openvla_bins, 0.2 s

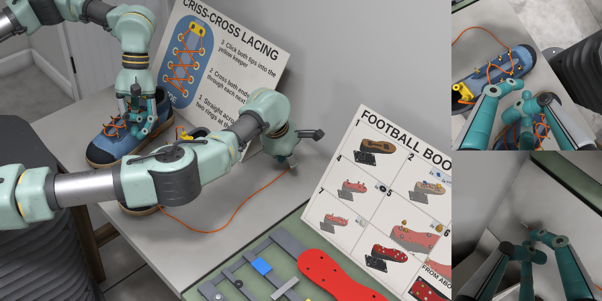R 154 14 1354, 28 43 86, -60 78 -20, 18, tips 0 24 115, 11 7 147, -12 7 147. L -209 -42 1264, -6 96 28, -77 13 -62, 21, tips 0 -28 102, 12 -7 147, -12 -7 147. Base. Camera 1000, 0 -72 -70

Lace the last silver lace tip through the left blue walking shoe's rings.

133 130 138 130 125 125 32 128 128 128 128 128 128 128 128 128 128 128 128 128 128 128 38 128 128 128 128 128 128 128 128 128 128 128 128
